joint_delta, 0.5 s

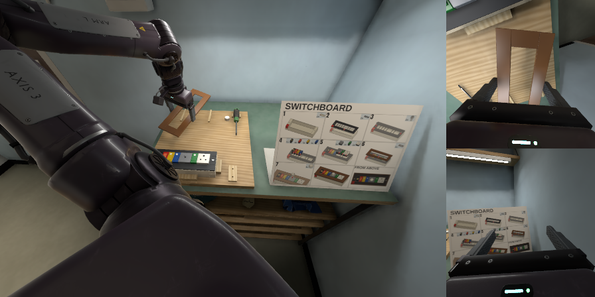R joints 14 26 19 143 -67 -29 -109, 495 -158 1146, 87 49 -7, 50 -86 11, 110. L joints 26 135 -38 113 -62 22 122, 310 582 1008, 13 20 -97, -41 90 13, 97. Torso joints 654. Base. Head 50 47. Camera 104 62 1365, 43 53 -73, 77 -64 0

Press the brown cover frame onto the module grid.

R502499496497502497497500 L710576439726413525077490 B500500500
